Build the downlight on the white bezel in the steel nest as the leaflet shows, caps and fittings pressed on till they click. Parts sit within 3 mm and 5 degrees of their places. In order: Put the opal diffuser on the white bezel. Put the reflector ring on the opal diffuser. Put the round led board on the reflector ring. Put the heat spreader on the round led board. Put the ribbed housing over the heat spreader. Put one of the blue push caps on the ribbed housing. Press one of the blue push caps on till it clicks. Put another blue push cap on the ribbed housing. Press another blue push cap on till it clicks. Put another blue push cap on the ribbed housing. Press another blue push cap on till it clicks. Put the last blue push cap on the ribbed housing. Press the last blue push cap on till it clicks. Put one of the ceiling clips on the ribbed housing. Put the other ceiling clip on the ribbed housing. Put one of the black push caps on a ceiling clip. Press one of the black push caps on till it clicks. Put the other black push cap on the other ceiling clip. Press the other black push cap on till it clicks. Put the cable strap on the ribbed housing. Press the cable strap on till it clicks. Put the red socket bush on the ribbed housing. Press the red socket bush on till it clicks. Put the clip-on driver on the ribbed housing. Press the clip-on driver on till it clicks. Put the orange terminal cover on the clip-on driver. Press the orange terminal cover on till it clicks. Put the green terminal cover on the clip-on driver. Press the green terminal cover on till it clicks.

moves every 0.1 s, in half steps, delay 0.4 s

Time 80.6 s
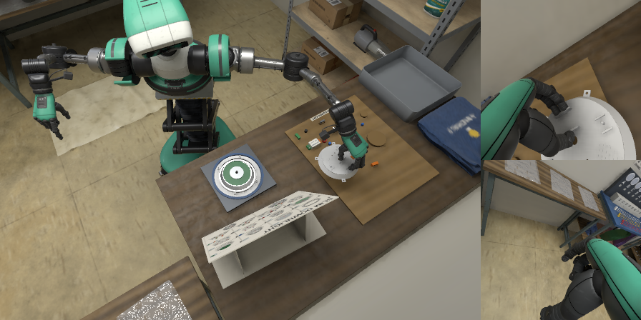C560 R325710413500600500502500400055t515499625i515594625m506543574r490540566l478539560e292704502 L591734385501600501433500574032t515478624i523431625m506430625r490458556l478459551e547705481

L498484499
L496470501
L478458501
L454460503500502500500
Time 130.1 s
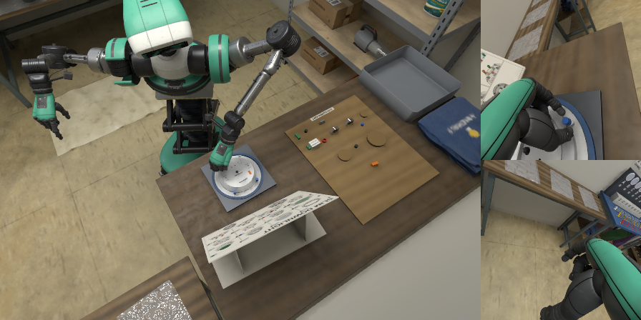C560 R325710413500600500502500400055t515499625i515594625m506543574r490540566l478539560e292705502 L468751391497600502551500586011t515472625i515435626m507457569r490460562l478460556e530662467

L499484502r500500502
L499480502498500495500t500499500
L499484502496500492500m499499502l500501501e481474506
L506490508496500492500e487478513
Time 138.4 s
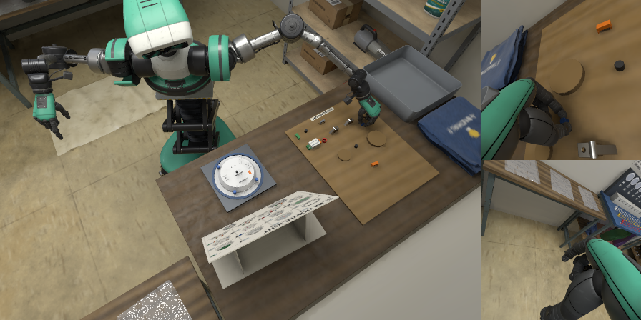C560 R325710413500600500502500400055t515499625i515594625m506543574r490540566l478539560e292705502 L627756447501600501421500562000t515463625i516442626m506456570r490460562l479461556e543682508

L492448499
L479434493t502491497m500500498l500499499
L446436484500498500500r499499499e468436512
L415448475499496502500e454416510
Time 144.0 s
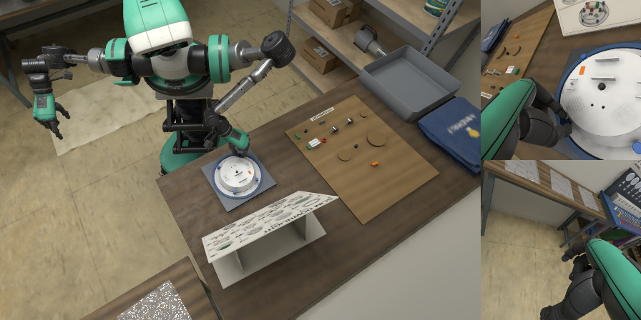C560 R325710413500600500502500400055t515499625i515594625m506543574r490540566l478539560e292705502 L489752404500600499404500527003t515466625i516441626m506456565r490457557l478459552e525664456

Li500499500m500500503l501502505
L500496500m500500502r500500502l501502503
L500486500t500499500m500500502r500500502l501501503
L499480502m500500502r500500502
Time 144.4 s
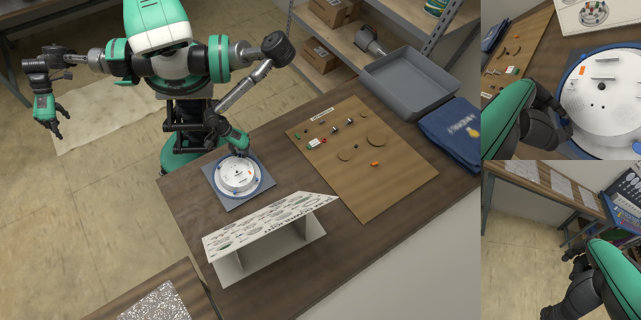C560 R325710413500600500502500400055t515499625i515594625m506543574r490540566l478539560e292705502 L489752404500600499404500527011t515472624i515435625m506455567r490458560l478459554e525664456

L499478502m500500502r500500502
L495484502503500499500m500500502r500500502l500500501
L487490506m500500502
L482498511m500500502r500501501
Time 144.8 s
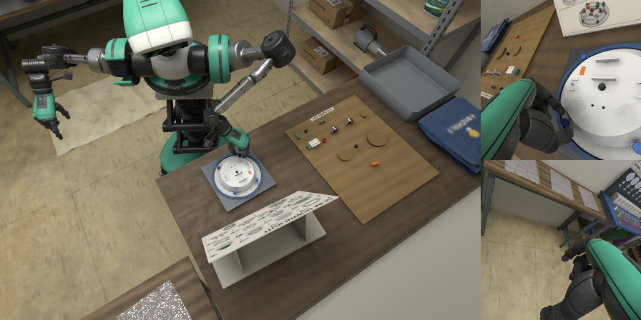C560 R325710413500600500502500400055t515499625i515594625m506543574r490540566l478539560e292705502 L489750404500600499404500527011t515472624i515435625m506456570r490459563l479461558e525663457

L479502512m500500502r500501501e495504490
L484504509e501512490
L492506504e507516492
L500508500e508512494
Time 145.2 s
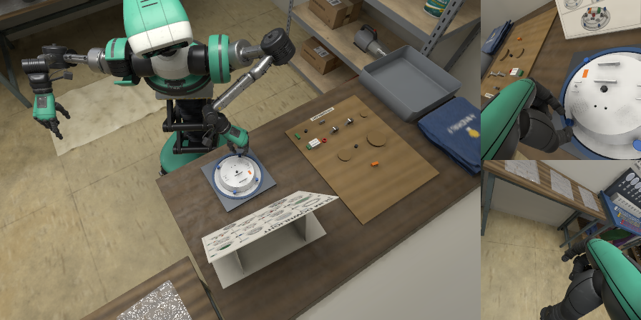C560 R325710413500600500502500400055t515499625i515594625m506543574r490540566l478539560e292705502 L487747405501600500404501527010t515471624i515435625m506456572r490459565l479461560e523662457

L500512500e504510493
L500514500
L499516502
L499518502
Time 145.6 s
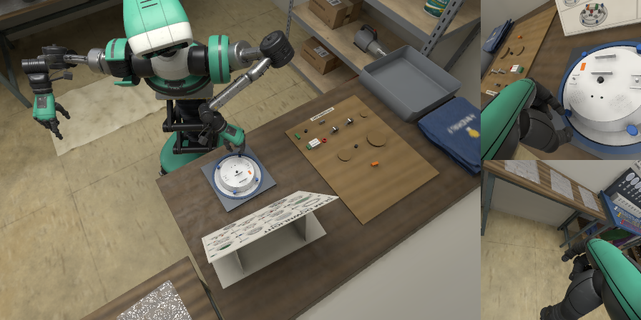C560 R325710413500600500502500400055t515499625i515594625m506543574r490540566l478539560e292705502 L484748406501600500404501527010t515471624i515435625m506456574r490460566l479461560e524664455

hold
hold
L499502502
L503488503503502503500i500500501
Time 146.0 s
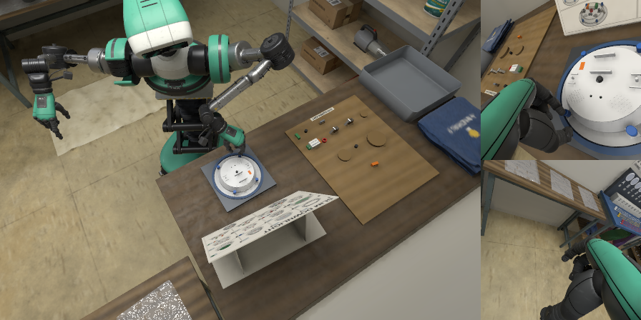C560 R325710413500600500502500400055t515499625i515594625m506543574r490540566l478539560e292705502 L484749406502600499404502527010t515471624i515435625m506456574r490460566l479461560e524665454

L517468506501504503500
L536450512501508503500t500504500i500497500
L564454522502514501500
L588470528500516500500
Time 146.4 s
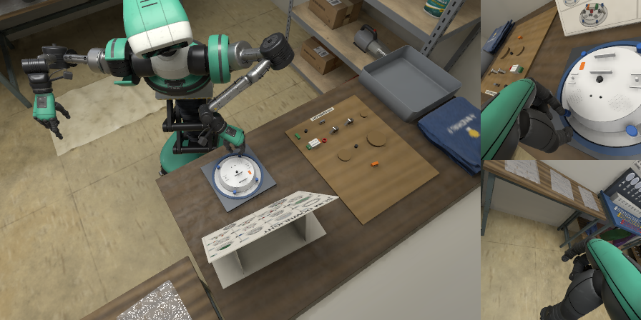C560 R325710413500600500502500400055t515499625i515594625m506543574r490540566l478539560e292705502 L484749406502600500404502528011t515471624i515435625m506456574r490460566l479461560e524664455

L590486528500516500500
L582494526500516500500
L568496519501516498500
L546498514499512497500
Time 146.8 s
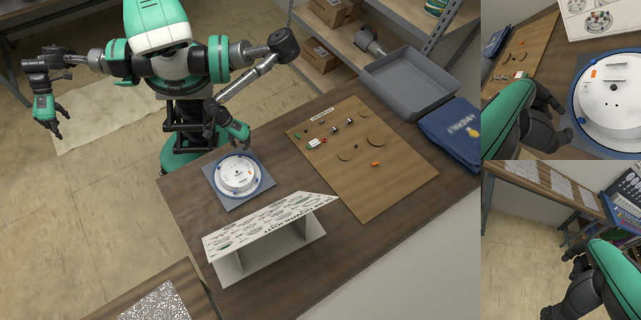C560 R325710413501600500502500400055t515499625i515594625m506543574r490540566l478539560e292705502 L494740409501600501406500534015t515474624i515433625m506456574r490460566l479461560e537671472

L531502508501508498500e506620519
L528502510501504498500e500562525
L532500511501502498500e498534531
L532498511499504497500
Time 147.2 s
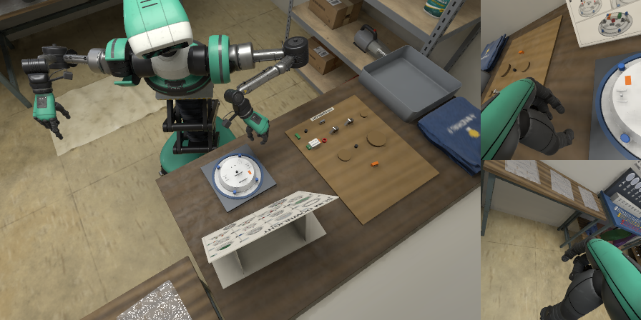C560 R325710413500600500502500400055t515499625i515594625m506543574r490540566l478539560e292705502 L510739414500600500410500544016t515475624i515432625m506456574r490460566l479461560e548703486

L531496508499504497500
L537498510501506498500
L560498516500512500500e479566548
L587498523500516500500e473572573
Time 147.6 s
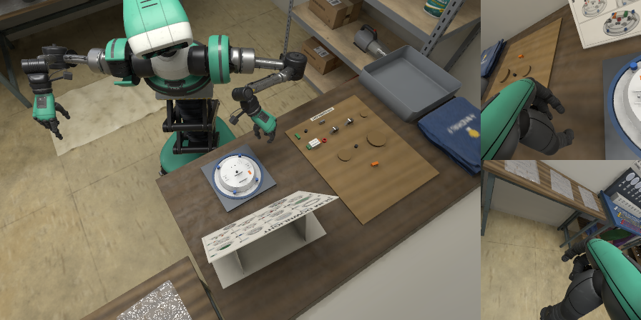C560 R325710413500600500502500400055t515499625i515594625m506543574r490540566l478539560e292705502 L516739416500600500412500547016t515475624i515432625m506456574r490460566l479461560e547715491

L605496532501518498500e467560578
L607494532499518497500e465550566
L607496532499518497500e467544552
L606496530499518497500e473536537
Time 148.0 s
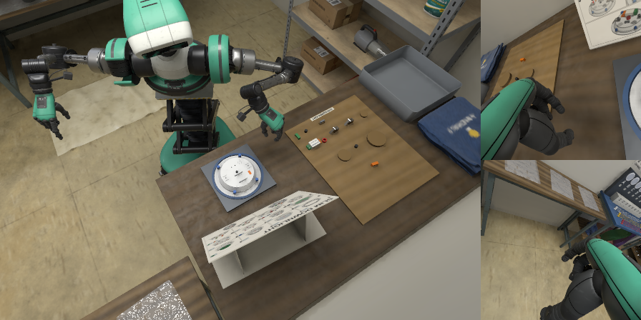C560 R325710412500600500502500400055t515499625i515594625m506543574r490540566l478539560e292705502 L527739418500600501415499553016t515475624i515432625m506456574r490460566l479461560e543728501

L604496529501518498500e479526525
L604496529501518498500e486514516
L605496532501520498500e492506512
L605496532499520497500e498500506
